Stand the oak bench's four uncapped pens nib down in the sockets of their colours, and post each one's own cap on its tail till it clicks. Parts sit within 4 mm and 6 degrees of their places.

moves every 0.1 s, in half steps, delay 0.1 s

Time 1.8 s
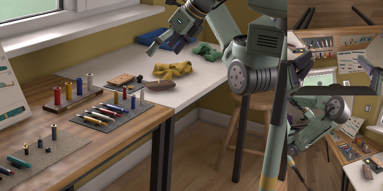C522 R517597571448582523446489416120e550563646

hold
B495500500
B482501500
B466502500
B452503500
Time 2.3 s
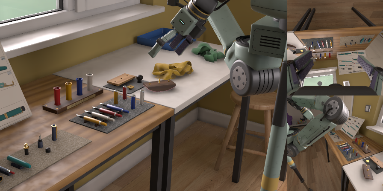C522 R520598569448582523446489416120e552563645

B446503500
B448503500
B458502500
B473501500
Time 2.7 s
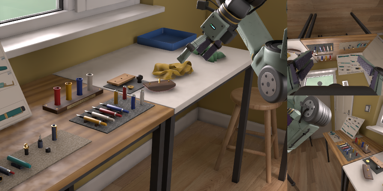C522 R538597557447582523446489416120e569563634

hold
hold
hold
hold
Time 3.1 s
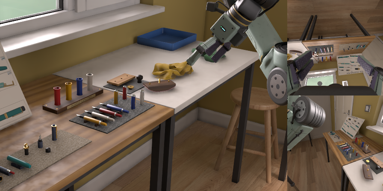C522 R542597555447582523446489416120e575563630

hold
hold
hold
R495500503500500500460
R486500509501500502460
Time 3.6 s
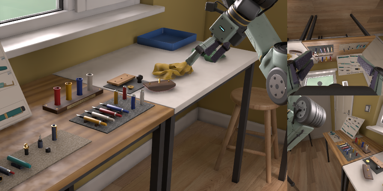C522 R542597555447582523446489416120e575563630

R466504522503500501460
R447510538505500502460
R425524553508500503460e498544529
R410540562509500505460
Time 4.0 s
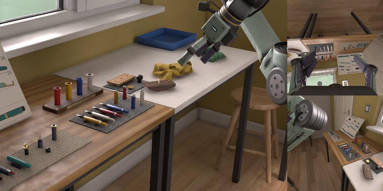C522 R534599561447581525446491416095e575569635

R403560566509500505460
R402574568509500505460
R403586566509500505460
R403592566510500506465e499556525
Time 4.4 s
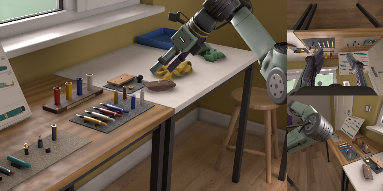C522 R516610573446579529446494416063e576577640

R402594568510500506500e495558522
R402594568510500506500
R410588562507500506500
R420582555507500506500
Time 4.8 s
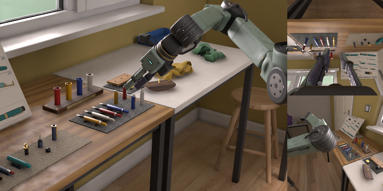C522 R496629587443575534446498416028e575588644

R444566540
R466550522504500503500
R485530509
R495514503
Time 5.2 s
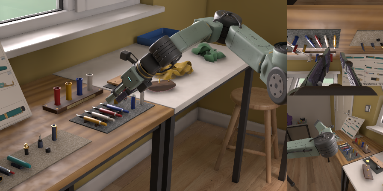C522 R483644595442572537446500416028e572597645

hold
hold
hold
R498502501
R496506502
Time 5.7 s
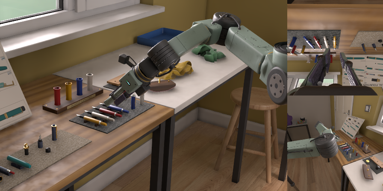C522 R483645596442572537446500416028e572597645

R492518506
R485530511
R479542517
R477550517
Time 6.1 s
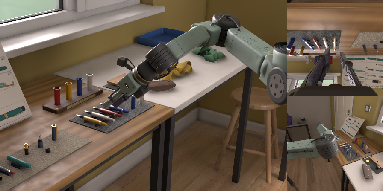C522 R481648597442572537446500416028e572599645

R475552516
R475550516
R477542513
R483536510500498500500
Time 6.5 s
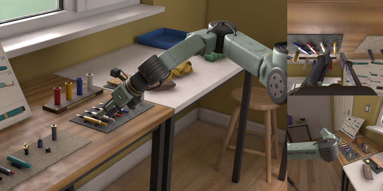C522 R476658600442572537446500416028e570605646

R488526508
R492518506
R495510503
R498506501
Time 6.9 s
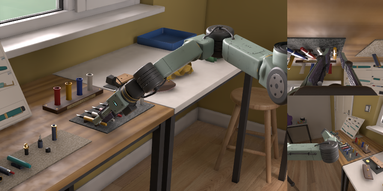C522 R473664602441572537447500415028e569608646

hold
R501502502500500500472
hold
hold
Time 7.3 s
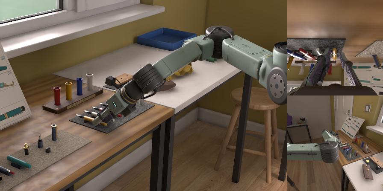C522 R473665602441572537447500415027e569608646

hold
hold
hold
hold
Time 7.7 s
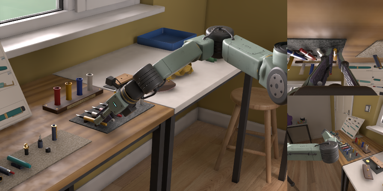C522 R473665602441572537447500415013e569608646

hold
hold
hold
R500498500
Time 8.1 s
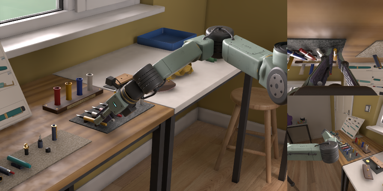C522 R473665602441572537447500415012e569608646

R500492500
R498478501504496498500
R500462500511488495500
R500440500526470485500
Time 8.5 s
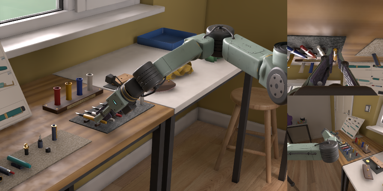C522 R472661602441572537450504414012e570605645

R501422502539454475500
R503404507551438467500
R507394510558430464500e531418490
R511396519562428462500e534460502
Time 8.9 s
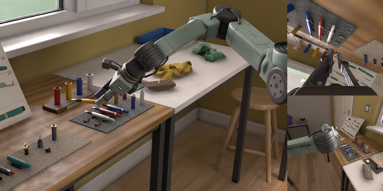C522 R473645603441572537485536408012e572591644

R513404527564426461500e534492511
R510418540565424460500e536494512
R501438548564424461500e532498511
R481460562565424460500e525490506
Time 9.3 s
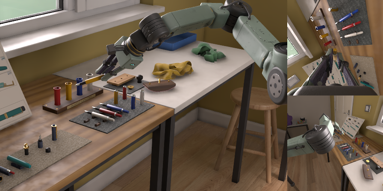C522 R475625611441571538548569446012e581585645

R462482575564426461500
R443494586564426461500
R430498595565426460500
R422504597566424462500
